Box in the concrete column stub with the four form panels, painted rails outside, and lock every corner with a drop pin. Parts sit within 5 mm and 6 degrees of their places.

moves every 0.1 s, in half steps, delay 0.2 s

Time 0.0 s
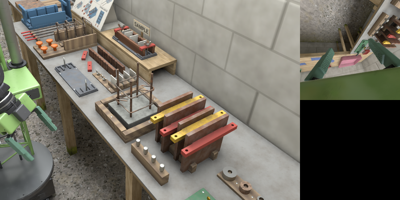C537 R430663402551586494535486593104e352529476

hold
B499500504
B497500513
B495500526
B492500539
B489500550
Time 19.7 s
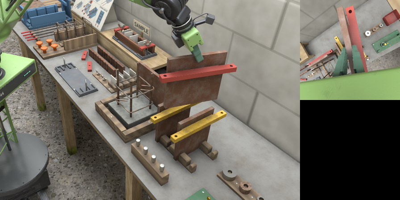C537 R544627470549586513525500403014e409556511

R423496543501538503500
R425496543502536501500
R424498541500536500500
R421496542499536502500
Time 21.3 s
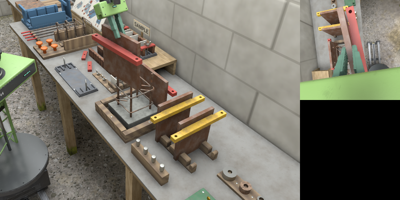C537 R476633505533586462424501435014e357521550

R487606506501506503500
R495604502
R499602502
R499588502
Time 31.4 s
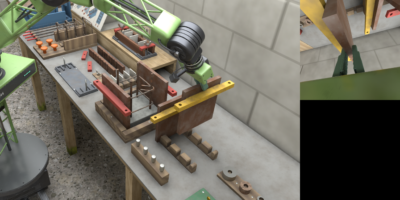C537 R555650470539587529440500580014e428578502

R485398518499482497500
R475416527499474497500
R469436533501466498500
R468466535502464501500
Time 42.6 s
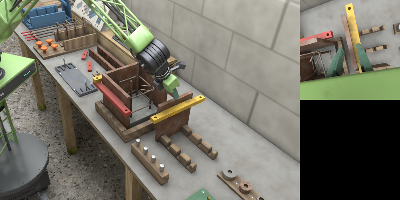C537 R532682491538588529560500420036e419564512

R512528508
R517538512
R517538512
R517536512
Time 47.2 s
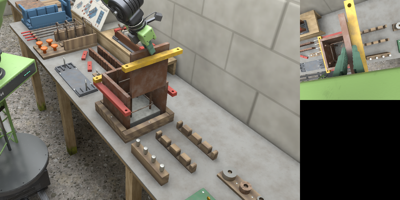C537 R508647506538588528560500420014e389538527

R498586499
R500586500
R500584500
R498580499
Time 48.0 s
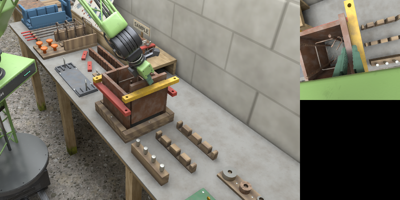C537 R508680506538588529560500420014e403548521

R499532502498500499500
R499532502
R498526499
R499518497499500497500
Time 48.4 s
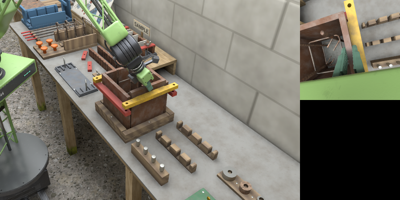C537 R508688507538588528560499420014e407551520

hold
R500500500
hold
hold
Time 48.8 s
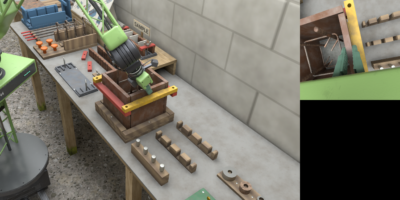C537 R508690506539588528560499420014e408552519

R500500500500500500510
R500500500500500500504
hold
hold
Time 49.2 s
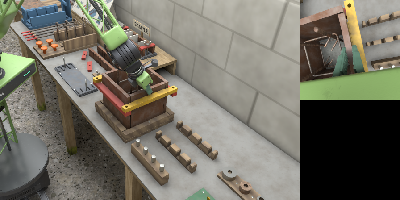C537 R508690506539588528560499420023e408552519

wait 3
R500498500
R500494500
R500482500
R500468500
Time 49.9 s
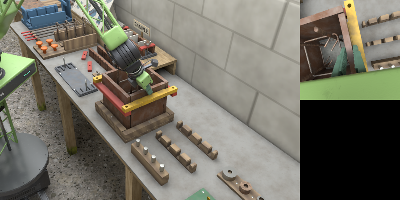C537 R508690507539588528560499420019e408552520

R498456493498502499500
R494454481500506500500
R484470450500512500500
R476492419499518502517
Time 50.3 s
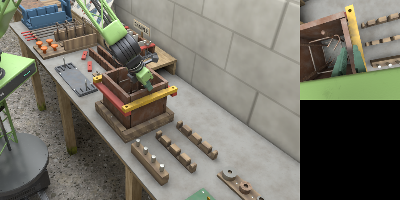C537 R508683505539588527559498419019e403548521

R471500403499522502500
R472502401499522502500
R471508403499522502500
R472520405499522502500
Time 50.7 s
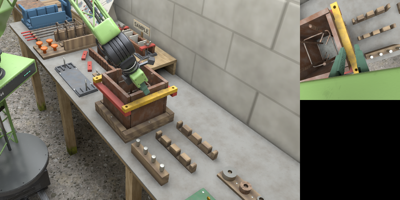C537 R503680488542588521547499412036e398548513

R473540414499520502500
R478560426501516503500
R485580448499512502500
R490590469499508502500
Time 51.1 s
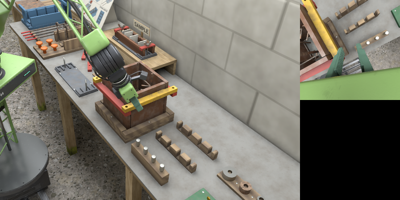C537 R497687468543589515533500406036e399552502

R495592485
R498584493
R500562500
R499540502
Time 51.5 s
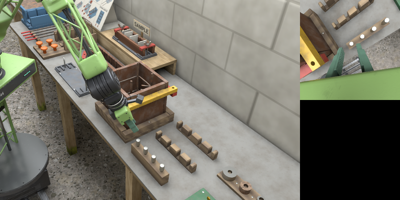C537 R495706462543589513529500404036e407562494

R499520502
hold
hold
hold
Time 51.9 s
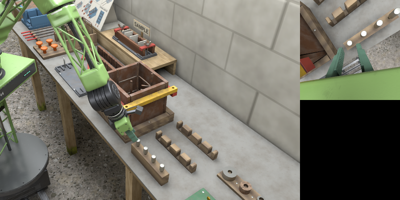C537 R495713462543589513529500404036e409565493

R506512502
R511526504
R518536504
R518538504
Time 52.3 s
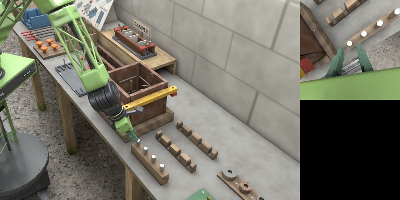C537 R496715462543589513529500404036e411567492

R516534504
R511524504
R506512502
hold
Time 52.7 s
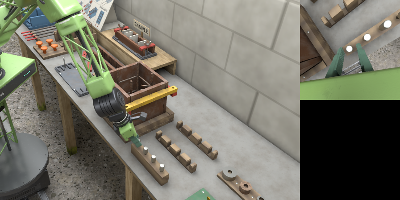C537 R499722463543589513529500404036e416572491

hold
R500500500498500499464
hold
hold
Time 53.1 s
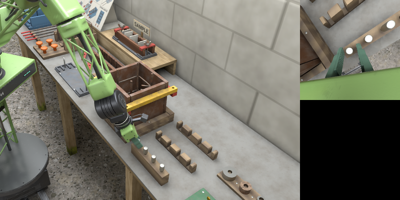C537 R500724463543589512528500404033e417572491

hold
hold
hold
hold
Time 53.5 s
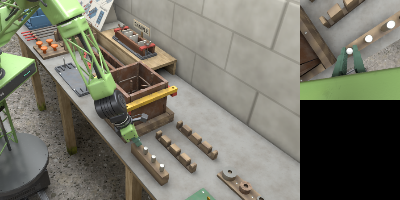C537 R500724463543589512529499404016e417572491

hold
R500480500
R500456500
R500436500
R500426500
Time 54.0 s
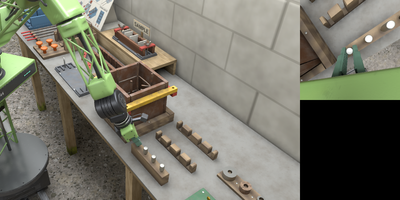C537 R500721463543589512529499404016e414569492

R500412500
R500402500
R500398500
R500394500
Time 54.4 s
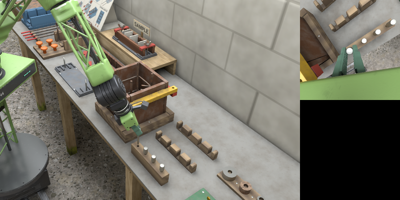C537 R500703463543589512529499404016e406559498

R497392503
R492396512
R482402527
R472412543
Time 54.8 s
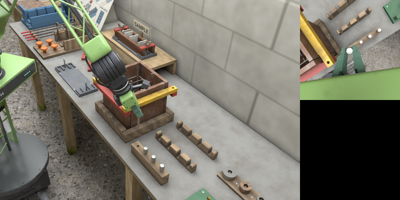C537 R499680464543589512528499404016e395549505

R459432562
R448454575
R441476583502500501500
R439490587
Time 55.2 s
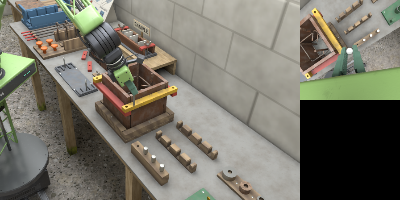C537 R492663475543589512528499404016e382537516

R441498589
R439500589
R437500588
R439500589
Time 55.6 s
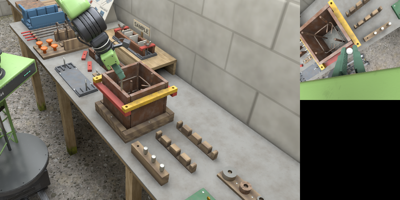C537 R478661493544589512528499404016e371529528

R439500589
R439500587
R437500586
R440506585
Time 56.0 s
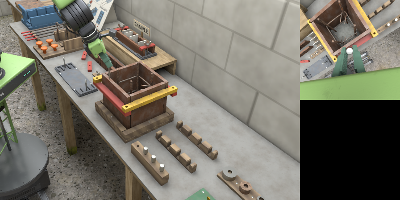C537 R465661513543589512528499404016e359523539

R448528573
R463550555
R481550529
R492540510
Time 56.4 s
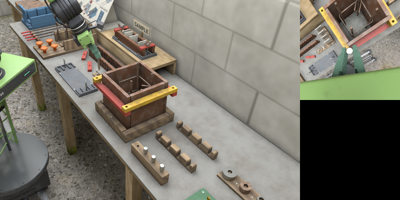C537 R452665529543589512528499404016e354521545

R497522501
R500508500
hold
hold
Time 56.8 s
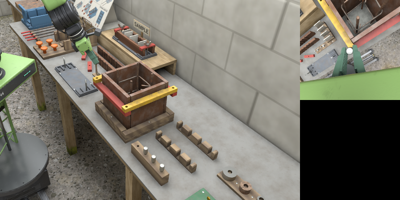C537 R451673532543589513528500404016e358522544

hold
hold
R500508500
R500518500499498502500
R500522500
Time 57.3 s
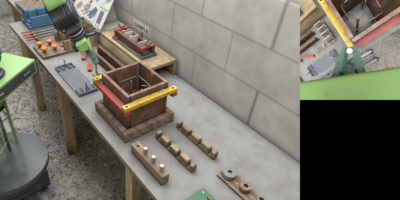C537 R451673532543589513528500404016e359522544

R500522500
R500522500
R500526500
R500528500
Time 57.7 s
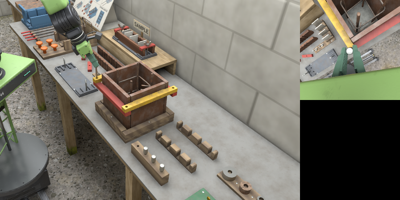C537 R450677532542590513529500404016e364524543

R501532498
R501538498
R500542500
R500536500
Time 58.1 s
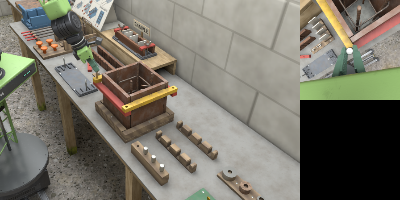C537 R451684532542590513529500404016e371527540

R500526500
R498512499
hold
hold
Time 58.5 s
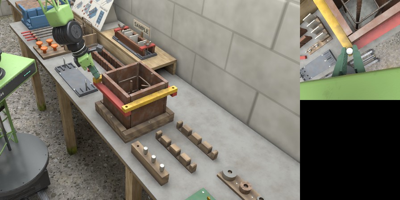C537 R451691531542590513529500404016e376530538

R500502500500500500510
R500502500500500500507
hold
hold
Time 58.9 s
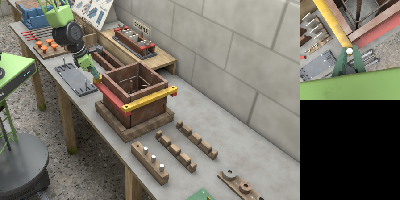C537 R451691531542590513529500404024e377530538

hold
hold
R499480502
R501462498
R507454487
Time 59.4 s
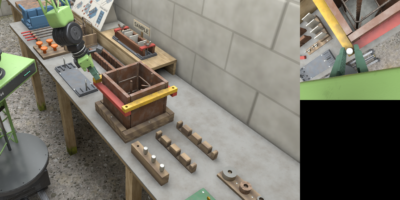C537 R451690531542590513529500404023e375529539

R521460471
R537474443
R551490416
R560502405
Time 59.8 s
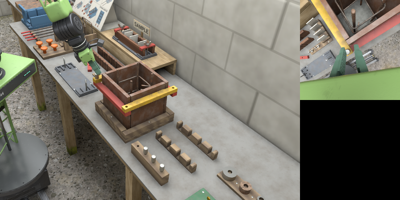C537 R455681525542590513529500404023e370527538

R559500406501500498513
R559498406
R561500407
R561502407
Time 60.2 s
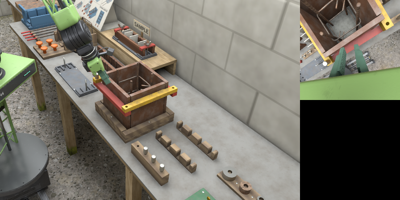C537 R468681505542590514529500404034e378533526

R559500406
R560498405
R559500406
R559504406
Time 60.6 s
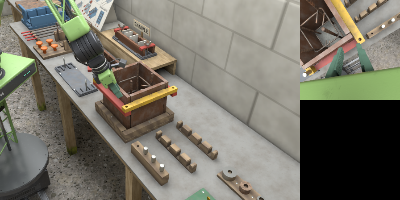C537 R482681484542590514529501404036e386540515

R559510406499502497500
R557528412
R552546419
R543568433
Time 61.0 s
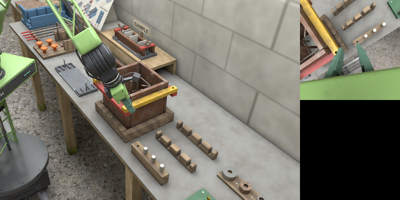C537 R494684464543589513529500404036e396550503

R533586448
R522596468501500498500
R511594481
R503572492
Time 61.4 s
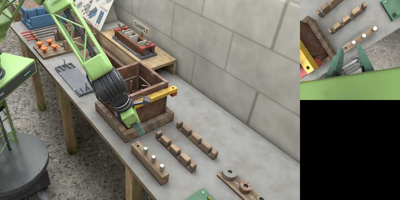C537 R502702452543589514529501404036e407564491

R501548498
R499522502
hold
hold
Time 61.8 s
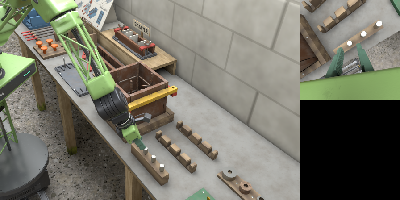C537 R503713451544589514529500404036e412570487

hold
R508514503
R514528503
R520538505
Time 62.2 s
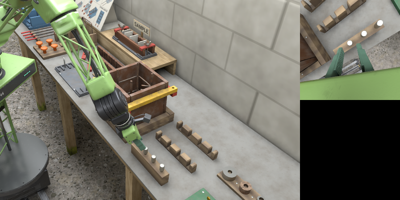C537 R503714452544589514529500404036e413571487

R518536504498500499500
R515532505
R511526504
R508512501
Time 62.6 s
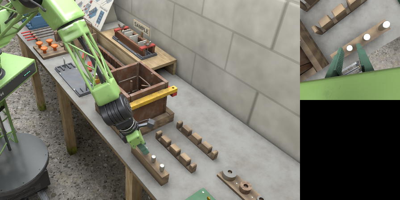C537 R507722453544589513529500404036e418577486

R502504501
hold
R500500500500500500464
hold
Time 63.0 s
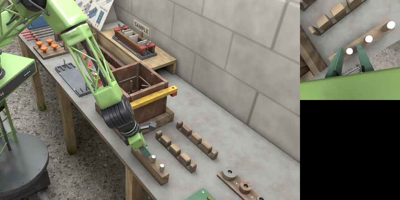C537 R508724453544589513529500404036e419578486

hold
hold
hold
hold
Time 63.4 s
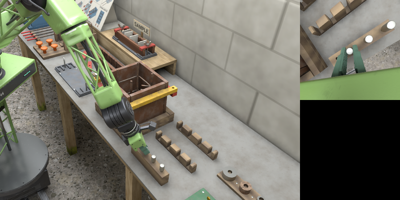C537 R508724453544589513529500404017e419578486

hold
hold
R500480500
R500456500
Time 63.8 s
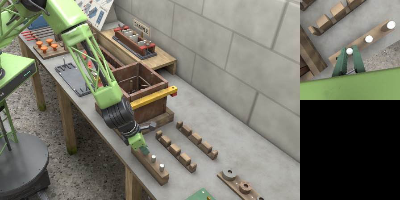C537 R508724453544589513529500404016e419578486

R500434500
R500424500
R500412500
R500402500
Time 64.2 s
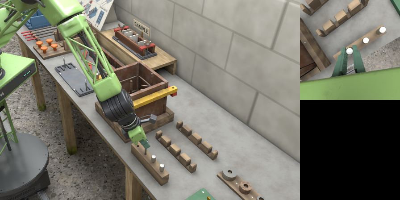C537 R508711453544589513529500404016e414571489

R500396500
R499394502
R495394509500496500500
R486400521500492500500
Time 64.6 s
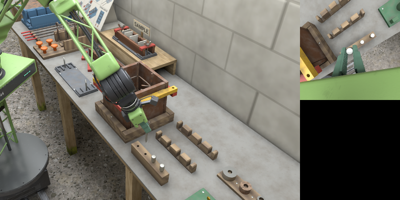C537 R508689453544589513529499404016e405560495

R471416545500482500500
R457436567502474501500
R447464583502468501500
R441488589500464500500
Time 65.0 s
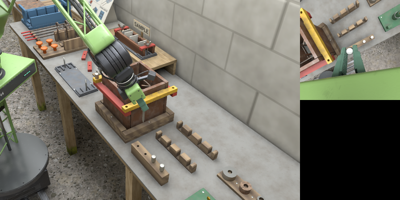C537 R502670462542589518541499409016e395549503

R441500587499464502500
R445504578501466503500
R464516553502476501500
R482528527502488501500
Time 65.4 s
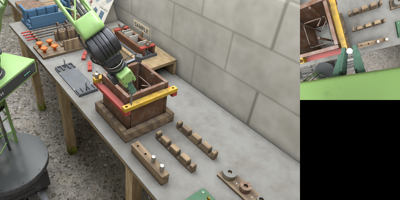C537 R489669480535589528563499422016e388542511

R495522509
R497508501
hold
hold
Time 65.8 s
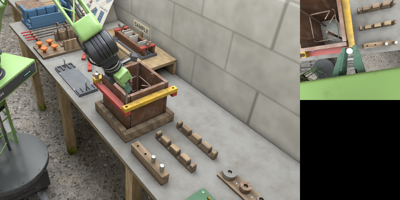C537 R487672484534589530567500425016e389542511

hold
hold
R500508500498500499500
R500518500
R500522500
